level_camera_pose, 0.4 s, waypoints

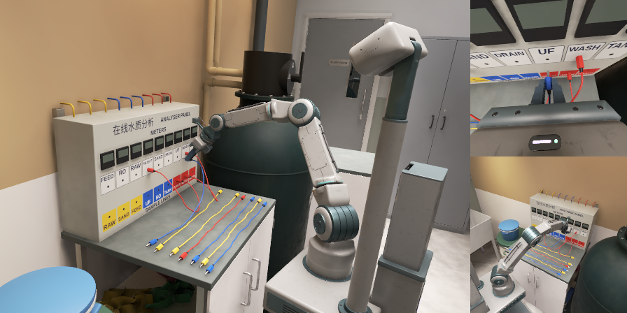R -173 412 1359, -58 78 24, 38 -1 93, 14. Base. Camera 605, 2 28 96, 100 -7 0
R457603590442578524538499593014 B500500500

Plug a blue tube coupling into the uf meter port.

R456603590442578525538499592000
